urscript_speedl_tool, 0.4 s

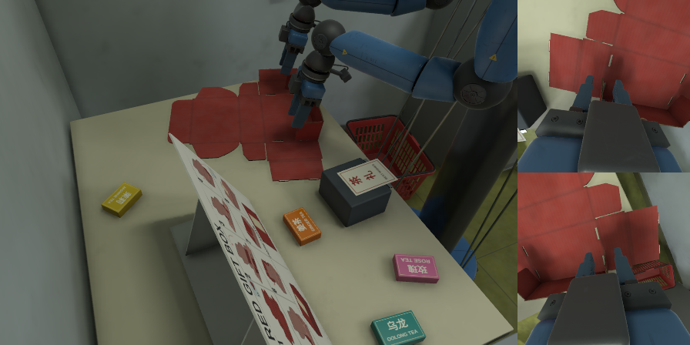R 80 644 1067, -26 96 -2, -1 2 100, 39. L 96 643 822, -25 97 -1, -12 -2 99, 39. Base. Camera 1537, 0 72 70, 100 0 0

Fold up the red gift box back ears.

speedl(in_tool([0.162, 0.058, 0.090, 0.13, -0.57, -0.10]), a=5) # right
rq_move(136) # right
speedl(in_tool([0.161, -0.057, 0.090, -0.12, -0.55, 0.09]), a=5) # left
rq_move(136) # left
set_base([0.000, 0.000, 0.000])
